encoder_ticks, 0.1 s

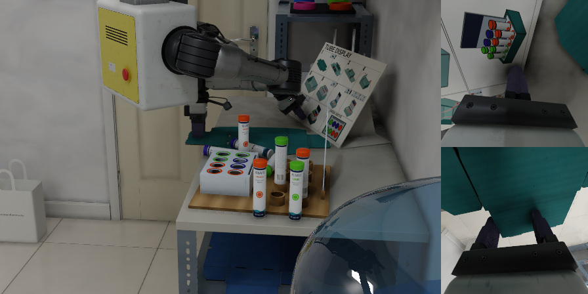R joints 73 -8 -107 109 77 -86 154, 232 117 873, -9 -13 -99, -56 -81 16, 62. L joints 80 23 -107 91 41 -52 -16, 613 39 892, 58 -19 -79, -76 24 -61, 0. Torso joints 357. Base. Camera -741 -1607 1528, 49 80 -34, 85 -53 0
2877,1958,831,3286,2927,1067,3805,62,2961,2305,835,3088,2518,1452,1863,0,357,0,0,2048

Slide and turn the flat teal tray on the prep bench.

2876,1966,828,3298,2928,1069,3804,60,2963,2300,834,3051,2532,1484,1828,0,357,0,0,2048
